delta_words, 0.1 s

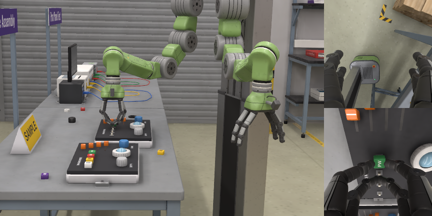R -186 449 1866, 1 99 -14, 100 0 5, 14, tips 18 -12 145, 18 18 145, -18 4 145, -18 -4 145. L 305 390 1442, 0 100 0, -94 0 -34, 126, tips 18 74 147, 18 -74 147, -18 -74 147, -18 74 147. Base. Camera 518, 0 20 98, 100 -2 0

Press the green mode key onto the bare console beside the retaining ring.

R down 7 close 14t500538473i500445453m500451448r500549449 L right 0 B500500500
